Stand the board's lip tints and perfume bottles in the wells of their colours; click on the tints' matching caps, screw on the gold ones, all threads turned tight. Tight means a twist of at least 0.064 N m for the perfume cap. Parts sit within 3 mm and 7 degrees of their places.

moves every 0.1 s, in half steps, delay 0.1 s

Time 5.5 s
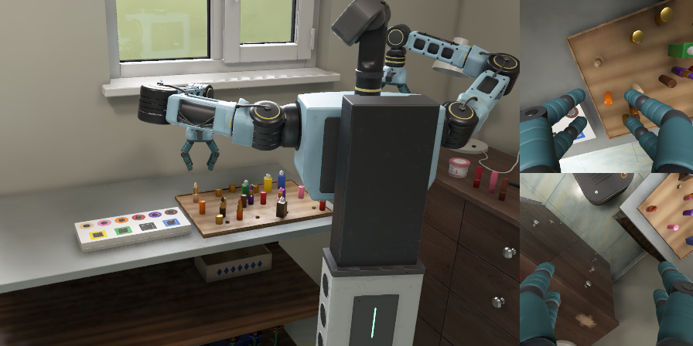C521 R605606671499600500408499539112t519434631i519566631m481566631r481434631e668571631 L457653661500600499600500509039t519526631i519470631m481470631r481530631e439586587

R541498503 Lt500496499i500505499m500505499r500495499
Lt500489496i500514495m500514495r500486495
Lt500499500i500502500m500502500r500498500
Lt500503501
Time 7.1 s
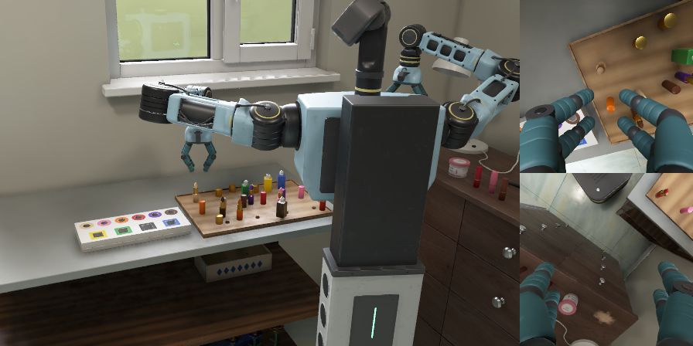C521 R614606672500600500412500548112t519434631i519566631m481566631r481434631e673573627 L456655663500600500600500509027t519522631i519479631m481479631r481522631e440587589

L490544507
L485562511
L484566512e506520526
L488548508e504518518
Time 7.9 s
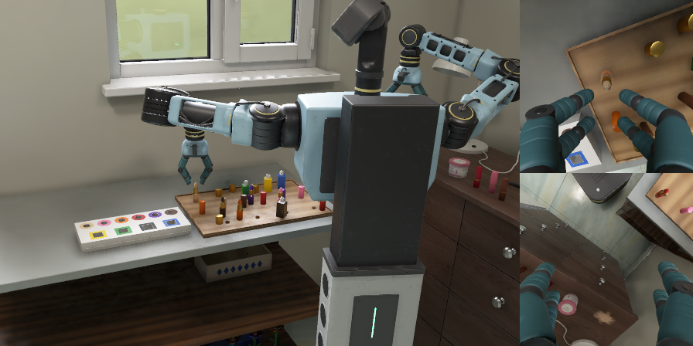C521 R614606672500600500412500548112t519434631i519566631m481566631r481434631e673573627 L453666665500600500600500509027t519522631i519478631m481479631r481522631e440590592

hold
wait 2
L502532499t500498500i500505499m500505499r500495499
L502562499t500492498i500512496m500512496r500488496
L502568499t500490500i500510500m500510500r500490500
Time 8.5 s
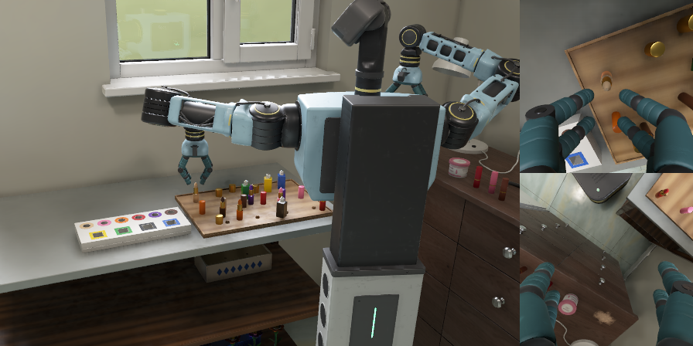C521 R614606672500600500412500548112t519434631i519566631m481566631r481434631e673573627 L453667665500600500600500509026t519521631i519479631m481479631r481521631e441590592

L502550499t500496499i500506499m500506499r500494499
L501526497t500491497i500514495m500514495r500486495
Lt500499500i500501500m500501500r500499500
Lt500492498i500511496m500509497r500491497
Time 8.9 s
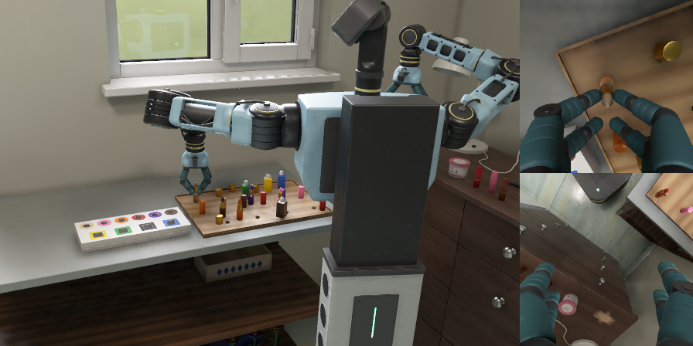C521 R614606672500600500412500548112t519434631i519566631m481566631r481434631e673573627 L453676665500600500600500509010t519514630i519488630m481490629r481510629e441592595

Lt500485494i500521490m500515492r500485492
Lt500482492i500526486m500520488r500480488
hold
Li500526486m500519489r500481489
Lt500483492
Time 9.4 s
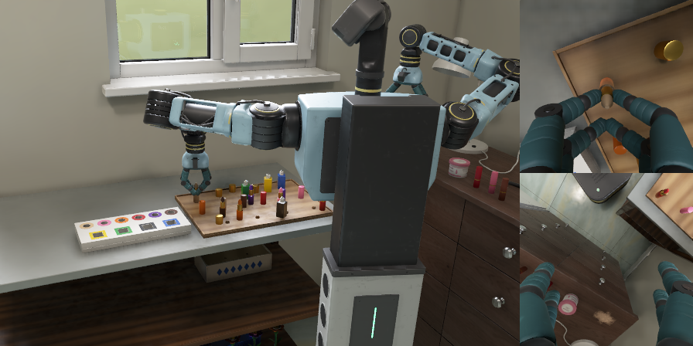C521 R614606672500600500412500548112t519434631i519566631m481566631r481434631e673573627 L453677665500600500600500509008t519513630i519488630m481495628r481505628e441592595

L499494498
L499464498
L499426498
L494394492
L482384480
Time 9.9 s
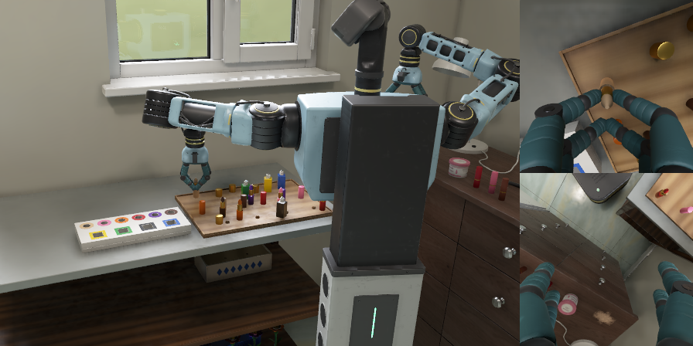C521 R614606672500600499412500548112t519434631i519566631m481566631r481434631e673573627 L453670665500600500600500509008t519513630i519488630m481495628r481505628e441592594

L455400459
L427428439
L404456423
L394476415
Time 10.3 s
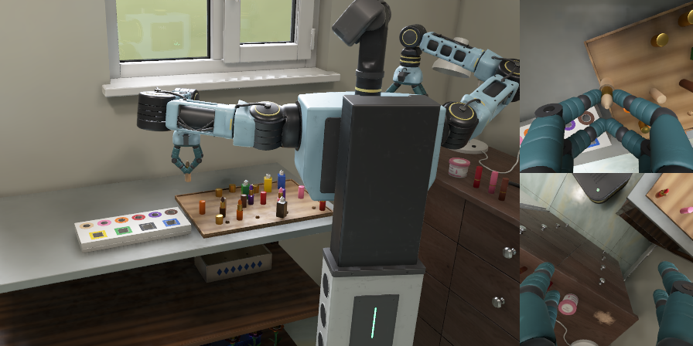C521 R614606672500600499412500548112t519434631i519566631m481566631r481434631e673573627 L443655657500600501600500509008t519513630i519488630m481495628r481505628e438591581

L390488410
L389494409
L391498408
L391500408
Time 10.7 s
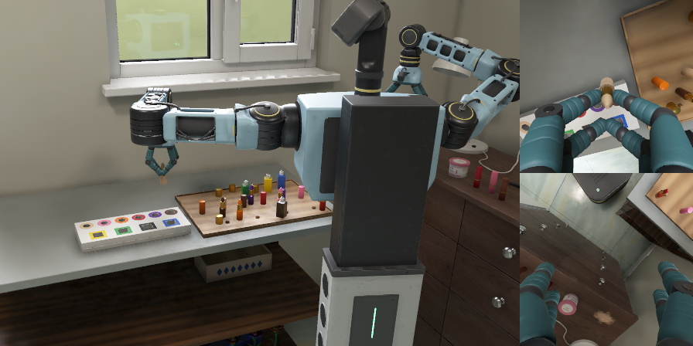C521 R614606672500600500412500548112t519434631i519566631m481566631r481434631e673573627 L425653644501600501600499509008t519513630i519488630m481495628r481505628e437595567

L391500408e508526446
L389500409e509528454
L389500409e507522464
L391502409498498501500e507514472
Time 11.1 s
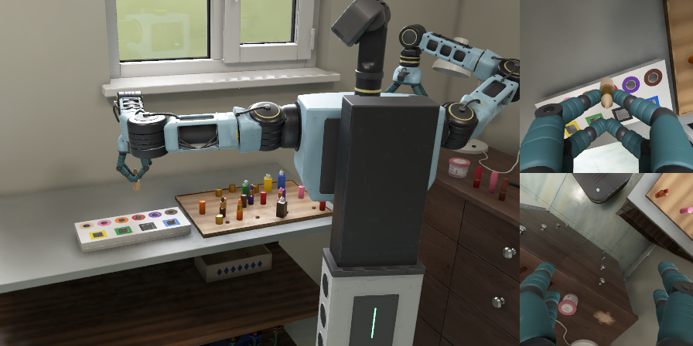C521 R614606672500600500412500548112t519434631i519566631m481566631r481434631e672573628 L407653629501600501600499509008t519513630i519488630m481495628r481505628e438599559

L391506409
L392514411
L398530415
L406546422
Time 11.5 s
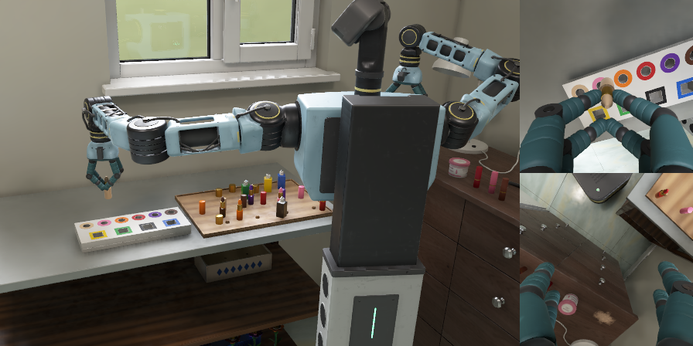C521 R614606672500600500412500548112t519434631i519566631m481566631r481434631e673573628 L392655617501600500600499510008t519513630i519488630m481495628r481505628e439600557

L427558439
L448562456
L469552472
L484536485
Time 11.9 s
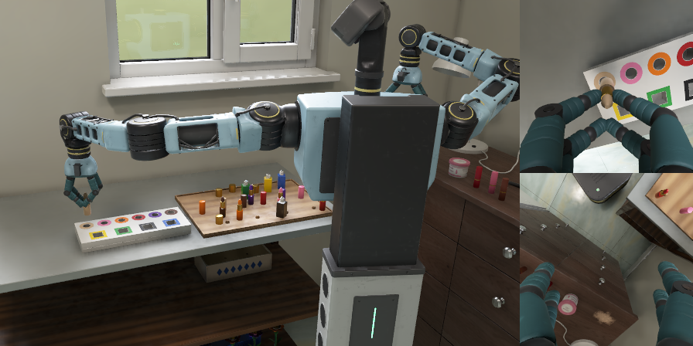C521 R614606672500600500412500548112t519434631i519566631m481566631r481434631e673573628 L381664608501600500600499510008t519513630i519488630m481495628r481505628e438599559

L494520492
hold
L501502497501500502500
hold
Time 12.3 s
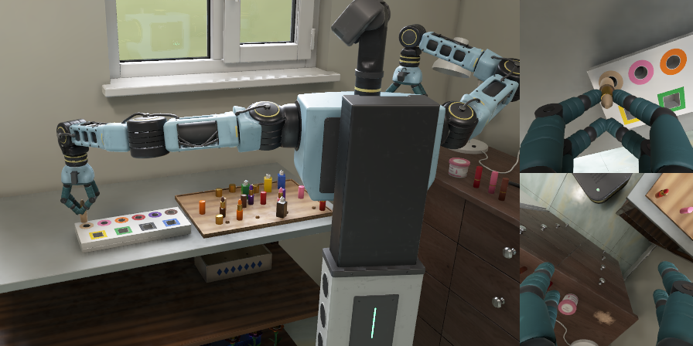C521 R614606672500600500412500548112t519434631i519566631m481566631r481434631e673573627 L379668607500600500600500510008t519513630i519488630m481495628r481505628e438599560

hold
hold
hold
L504498500
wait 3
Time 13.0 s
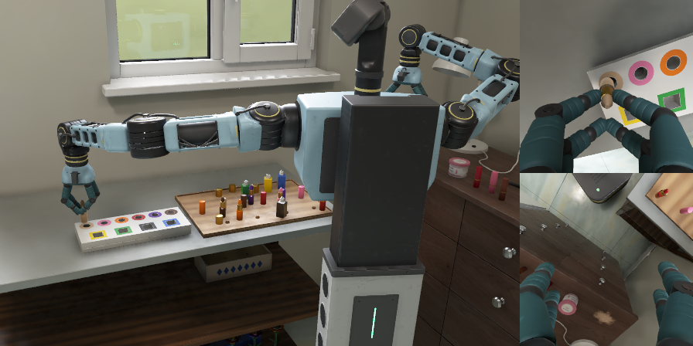C521 R614606672500600500412500548112t519434631i519566631m481566631r481434631e673573628 L379668607500600500600500510008t519513630i519488630m481495628r481505628e438599560

L509502496
L514506493
hold
L509502496
hold
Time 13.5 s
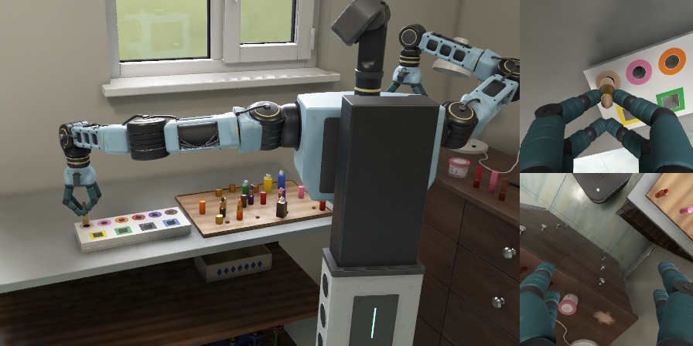C521 R614606672500600500412500548112t519434631i519566631m481566631r481434631e673573628 L381669606500600500600500510008t519513630i519488630m481495628r481505628e439600558

hold
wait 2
L503502496
L503506496
L501510497
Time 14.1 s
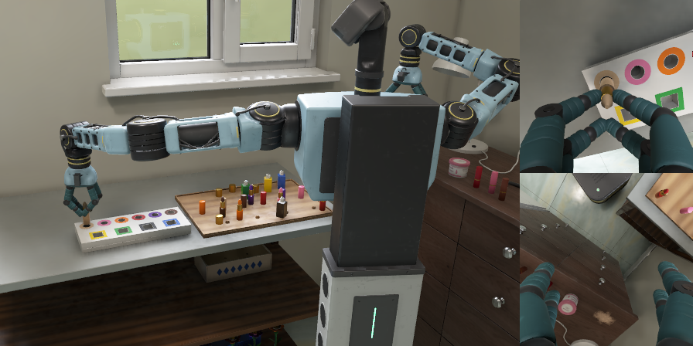C521 R614606672500600500412500548112t519434631i519566631m481566631r481434631e673573628 L381669606500600500600500510008t519513630i519488630m481495628r481505628e439600558

L501512497
L501512497
L502512499
L502512499
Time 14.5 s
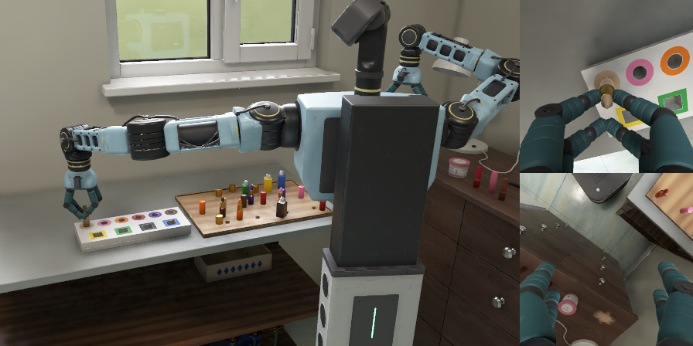C521 R614606672500600500412500548112t519434631i519566631m481566631r481434631e673573628 L381672606500600500600500510008t519513630i519488630m481495628r481505628e439600558

L504512498
L503512496
L503512496
L501512497
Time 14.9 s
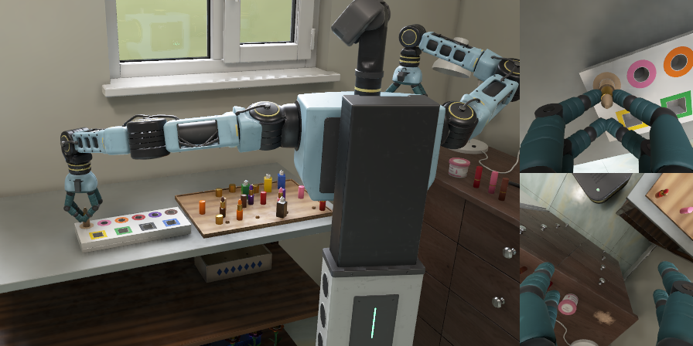C521 R614606672500600500412500548112t519434631i519566631m481566631r481434631e673573628 L381674606500600500600500509008t519513630i519488630m481495628r481505628e438600559

L502510499
L502506499
hold
hold
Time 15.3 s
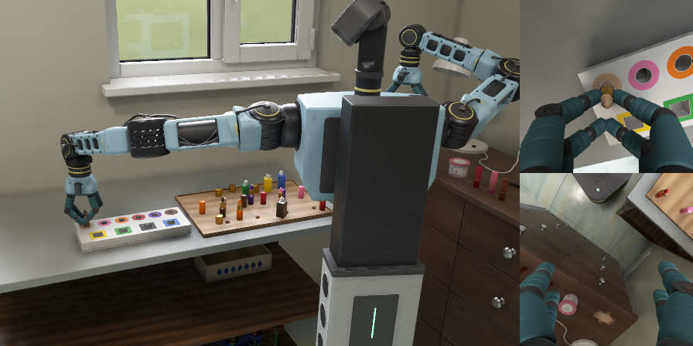C521 R614606672500600500412500548112t519434631i519566631m481566631r481434631e673573628 L381676606500600500600500509008t519513630i519488630m481495628r481505628e438600560

hold
Lt500492497i500514494m500510495r500490495
L502500499t500500501i500499500m500501500r500501500
L502498499t500502500i500498500m500498500r500502500
Lt500504500i500496500m500496500r500504500
L501496497i500496500m500496500r500503500
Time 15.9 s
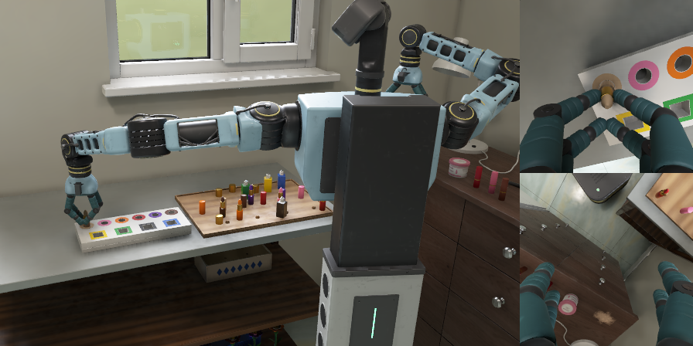C521 R614606672500600500412500548112t519434631i519566631m481566631r481434631e672573628 L381676606500600500600500509012t519515630i519486630m481493628r481508628e438600560

L504486498t500503500i500497500
L509456500i500497500m500493501r500506501
L520426504t500504500i500495500m500490502r500510502
L552420513500502500500i500496500m500490502r500510502
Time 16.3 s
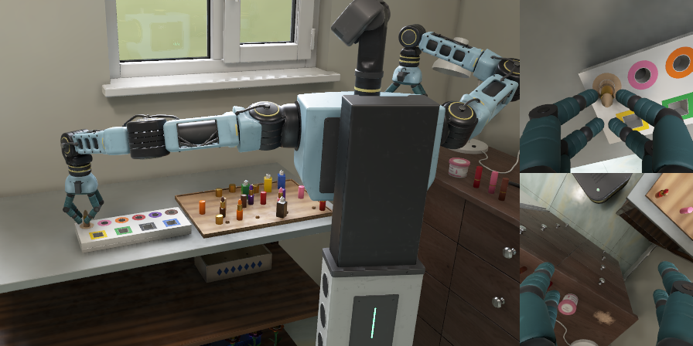C521 R614606672500600500412500548112t519434631i519566631m481566631r481434631e673573628 L381672607500600500600500510020t519518630i519482630m481488629r481512629e439600557

L588432523500504500500t500503501i500497501m500493502
L616454532500506500500i500498501m500496501r500504501e518516445
L631472536500508500500e517514452
L639484537499510498500r500502501e515512462
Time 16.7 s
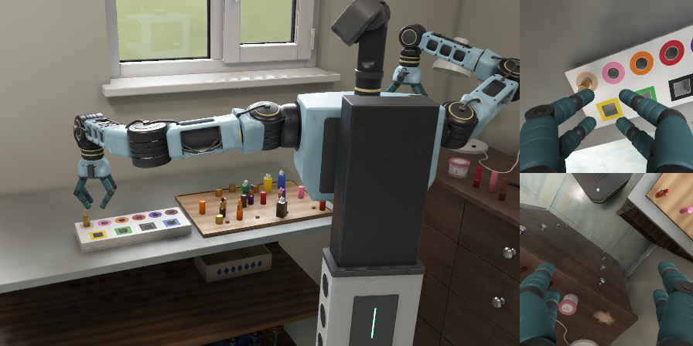C521 R614606672500600500412500548112t519434631i519566631m481566631r481434631e672573628 L392663610499600500600501508027t519522631i519479631m481480631r481520630e441601550

L641492538499510498500e511508473
L643496537499510498500m500499500e508506483
L643498537501510497500e504504494
L641500538501512497500e499500503
